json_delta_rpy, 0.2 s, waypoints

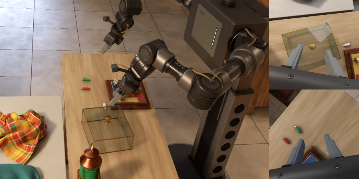R 509 -261 170, 27 -28 -92, -72 -70 0, 46. L 613 185 210, 40 -24 -89, -52 -86 0, 52. Base. Camera 1106 1371 1175, -36 -74 -58, -93 35 13

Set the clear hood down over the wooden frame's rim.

{"right": {"position": {"x": 24.9, "y": -30.7, "z": 2.8}, "rotation": {"roll": -0.2, "pitch": -0.4, "yaw": 4.5}}, "left": {"position": {"x": 5.2, "y": -6.9, "z": -22.0}, "rotation": {"roll": 1.1, "pitch": 2.3, "yaw": -1.5}}, "base": {"forward": 0.1, "left": 0.0, "turn_left": 0.0}}
